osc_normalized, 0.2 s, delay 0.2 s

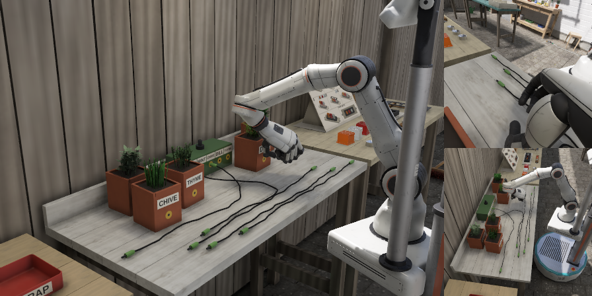R 561 73 919, 31 -26 -92, -71 -71 -4, 22, tips 24 36 155, 24 97 157, 9 62 105, -14 57 94, -31 56 85. Base. Camera -813 1206 1573, 80 -50 -33, -53 -85 0

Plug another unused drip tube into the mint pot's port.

[-0.074, -0.252, -0.073, -0.046, -0.006, -0.221, 0.67, 0.000, 0.000, 0.000, 0.000, 0.000, 0.000, 0.000, 0.000, 0.000, 0.000, 0.000, 0.000, 0.000, 0.000, 0.000, 0.000, 0.000, 0.000]
